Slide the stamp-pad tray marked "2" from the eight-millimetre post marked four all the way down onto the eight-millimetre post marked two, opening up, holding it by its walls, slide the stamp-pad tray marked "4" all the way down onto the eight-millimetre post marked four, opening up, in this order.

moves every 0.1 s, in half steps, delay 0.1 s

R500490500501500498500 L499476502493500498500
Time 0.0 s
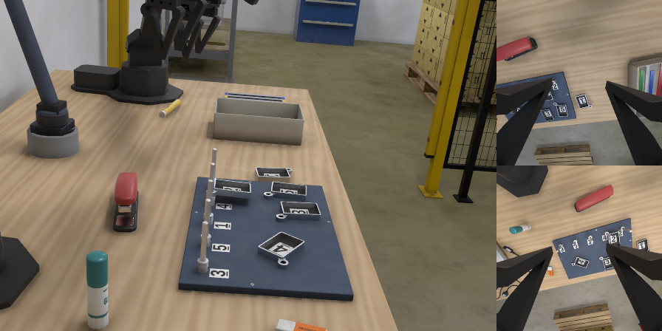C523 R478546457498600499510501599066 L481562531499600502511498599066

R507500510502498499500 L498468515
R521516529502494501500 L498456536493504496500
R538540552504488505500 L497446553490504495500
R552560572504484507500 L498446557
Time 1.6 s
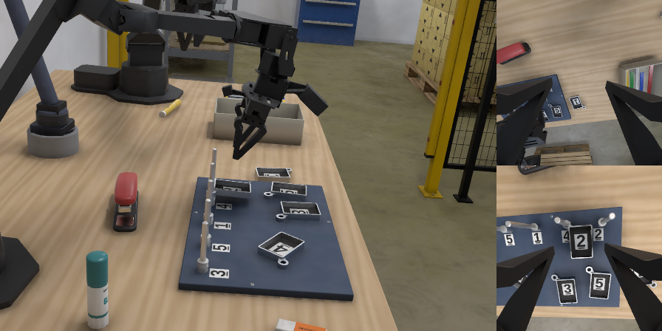C523 R504596490478597493488505599062 L480561540500600502513498599066

R498534507
R497516505502496499500
hold
hold
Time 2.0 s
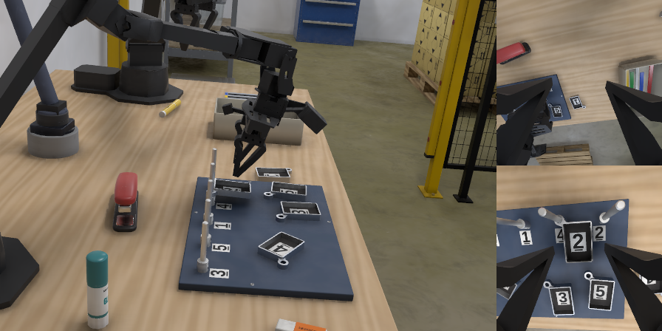C523 R504602490478597493487504599062 L480560540500600502513498599066

R497496505
R501512498504498499500
R506530492
R507546490506500498500
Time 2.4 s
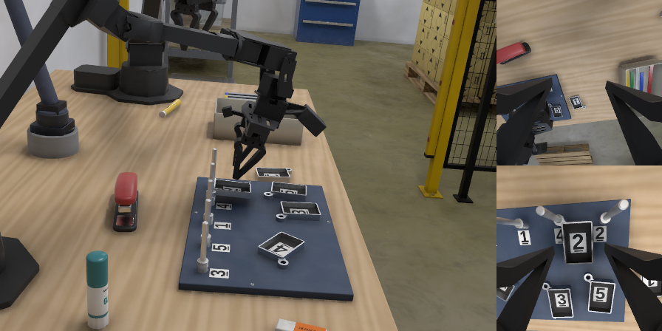C523 R504603490478597493486504599062 L480560540500600502513498599066

R509550489
R508542491504502499500
R505530496
R504516499
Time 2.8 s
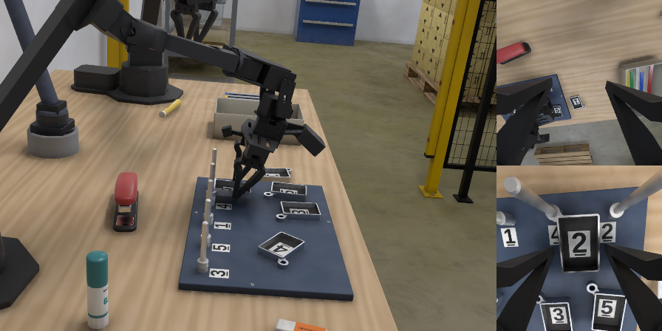C523 R505612489477597494486503599062 L480560540500600502513498599066

hold
hold
hold
R504492499502500499460
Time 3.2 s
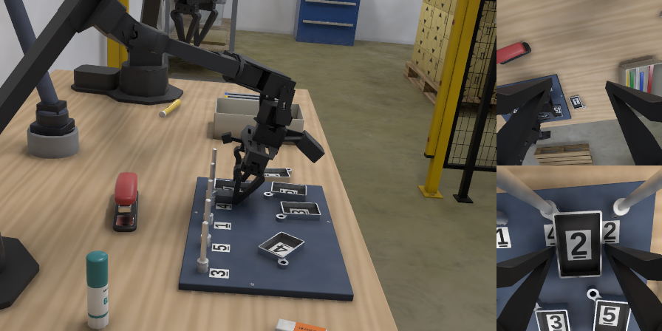C523 R505615489477597494486503599062 L480560540500600502513498599066

R504492499502500499460
R504492499502500499460
R504490499501500498460
R504490499501500498490
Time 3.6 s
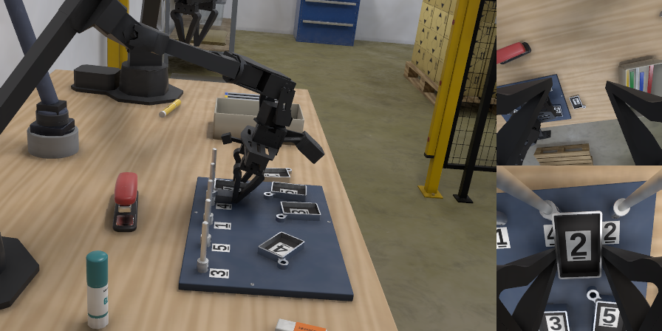C523 R504615489477597494486502599044 L480560540500600502513498599066

R504490499501500498490
R504490499501500498490
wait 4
R506472500506500492500
R509452502511500488500
R509430504513502486500
R512406505
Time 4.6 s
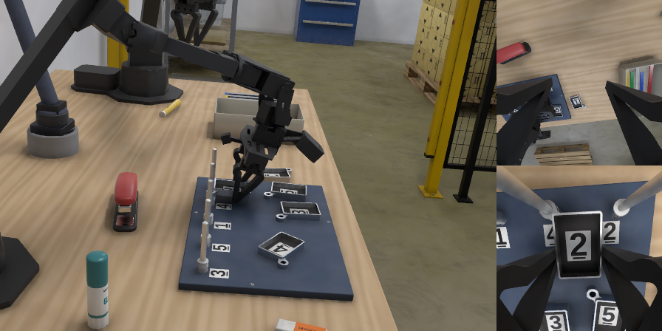C523 R504614489478598496486501599044 L480560540500600502513498599066

R512392505
R511388503
R511386503
R509388504505502490500
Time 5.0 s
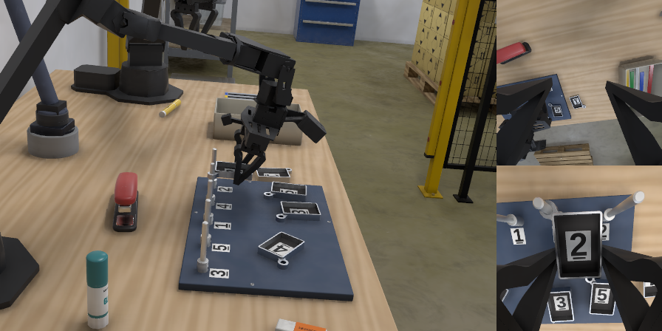C523 R505605489479598497486500599044 L480560540500600502513498599066

R509400504
R509414510
R510440543506500492500
R509462581
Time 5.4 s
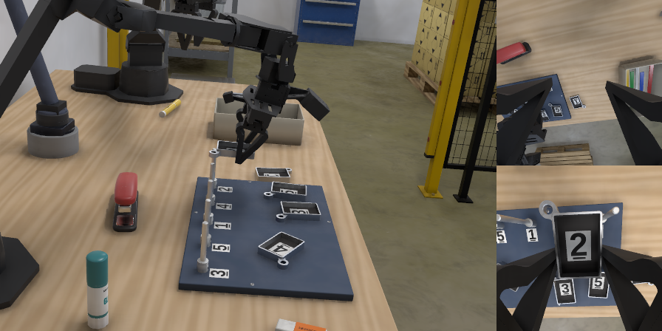C523 R505596489480598497487500599044 L480560540500600502513498599066

R505480605
R498492609505496496500
R493498585
R493506554
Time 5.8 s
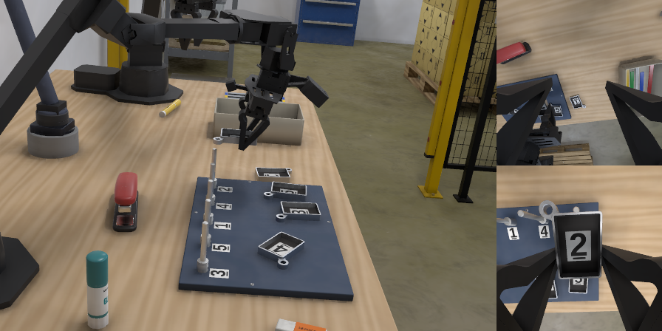C523 R505595502481598498486499599044 L480560540500600502513498599066

R494506529503500497500
R496502516
hold
R496494507
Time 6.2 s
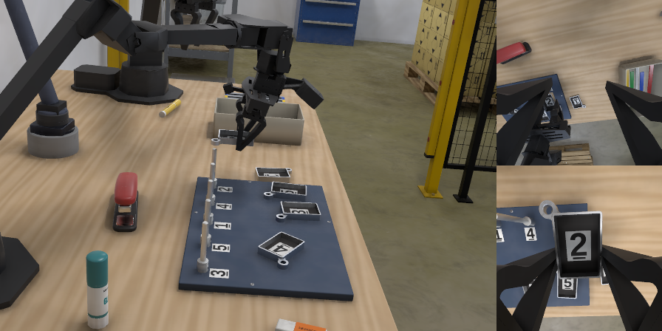C523 R504597506482598499486499599044 L480560540500600502513498599066

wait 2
R496492507
R496496509
R495498510
R495500510
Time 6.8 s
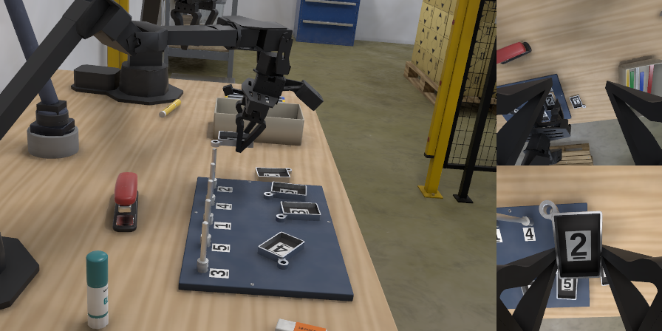C523 R504598507482598499486499599044 L480560540500600502513498599066

R494502508
R496502507
hold
hold
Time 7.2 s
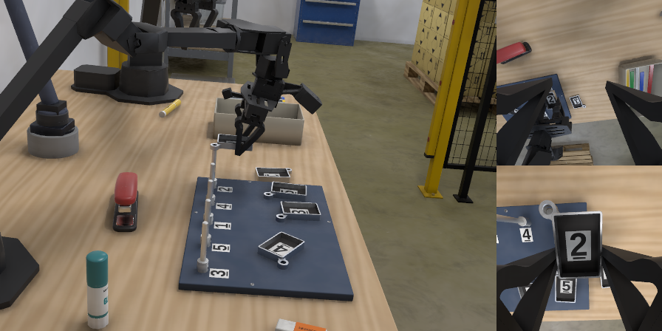C523 R504600507482598499486499599044 L480560539500600499513501599066

hold
R500462508505500494500 L503464503
R503436510507500490500
R503426510507500488500
R503424510508500485500
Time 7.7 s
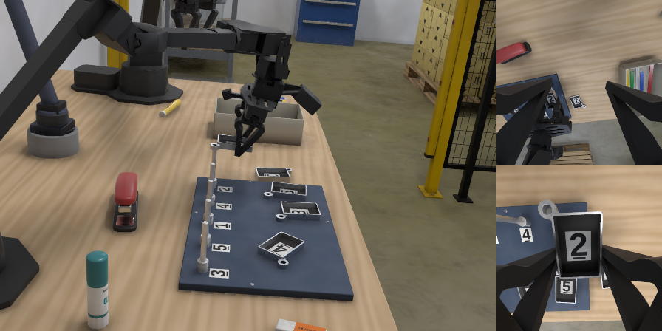C523 R504600507481598498486499599044 L480560540500600501513499599066

hold
R501444510
R500464508
R500478506504498493500
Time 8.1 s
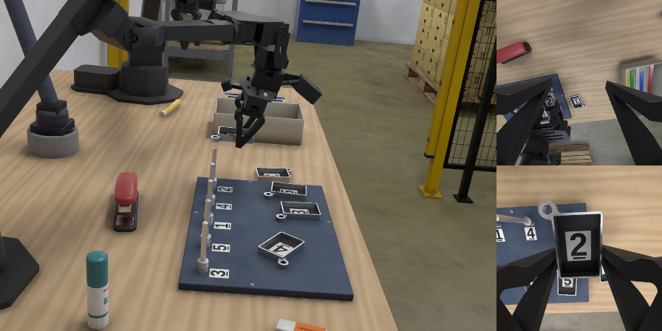C523 R504596507484599499486499599044 L480560540500600501513499599066

R500486506
R498488507503498495500
R498486507
hold
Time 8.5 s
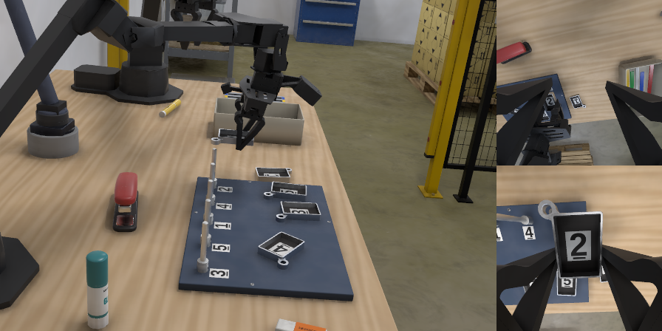C523 R504597507485599499487499599044 L480560540500600501513499599066

hold
hold
R501478502
R504478499505500494500
hold
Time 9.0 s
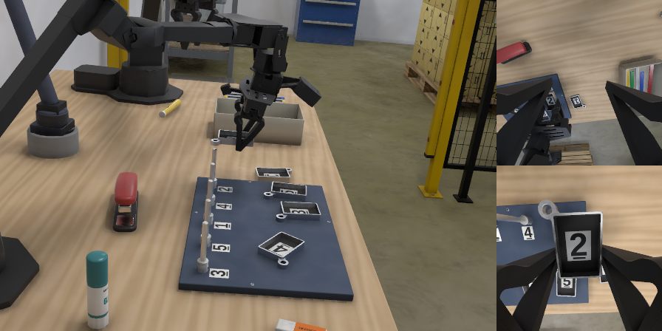C523 R504597507485599499486499599044 L480560540500600501513499599066

R506480498
R506478498
R506478500
R506480498
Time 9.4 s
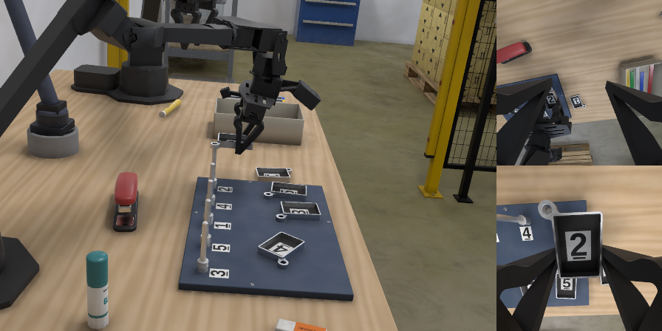C523 R504599507485599499486499599044 L480560540500600501513499599066

R506482498
R506482498
hold
R504474501
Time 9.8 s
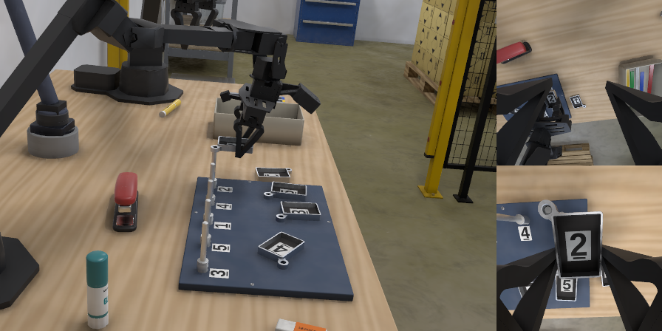C523 R504601507485599499487499599044 L480560540500600501513499599066

hold
hold
R504472505506500492500
R500478508505498490500
R498506509504498493500
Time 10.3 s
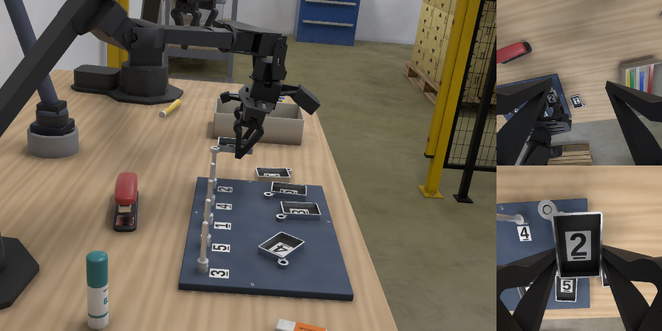C523 R504601507486599499487499599044 L480560540500600501513499599066

R498532509503498495500
R498546507
R498554507
R496546509
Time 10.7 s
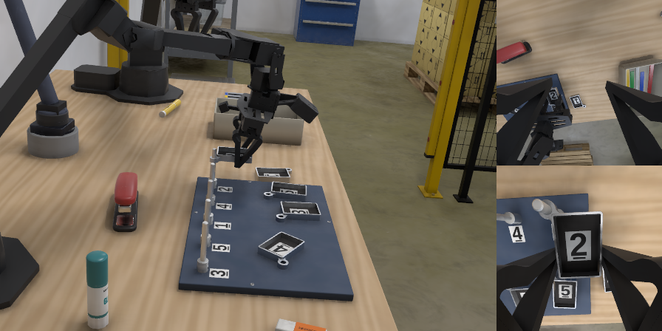C523 R505607507487599499487499599044 L480560540500600501513499599066

R496530509
R496512509
hold
hold
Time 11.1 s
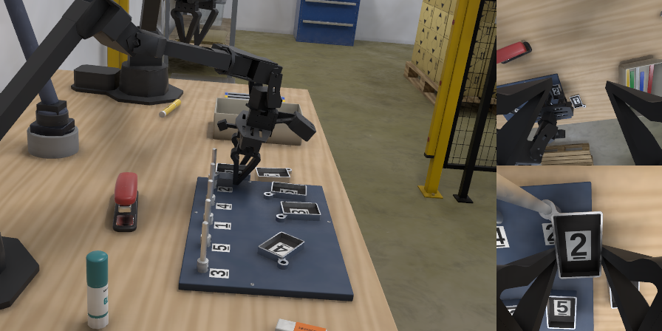C523 R505614507487599499487499599044 L480560540500600501513499599066

hold
R496492509502496499517
hold
hold
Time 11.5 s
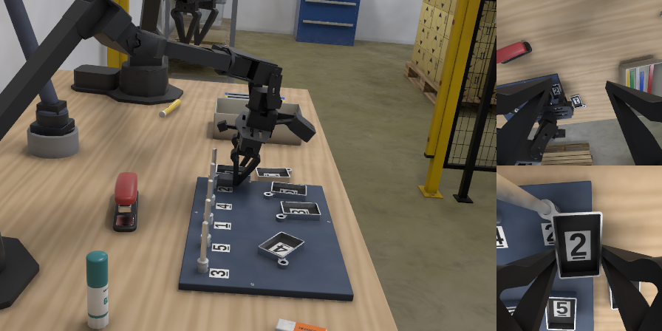C523 R504615507487599499487499599048 L480560540500600501513499599066

R498488509503498497500
R505464511505500494500
R512424513508500491500
R515396515507502490500
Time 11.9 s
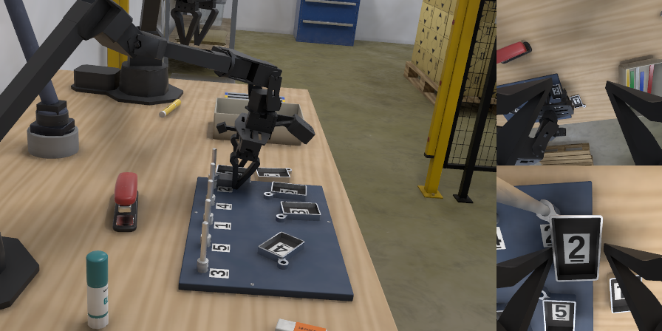C523 R504615507486599499486499599060 L480560540500600501513499599066

R515384516
R515394515
R510420512
hold
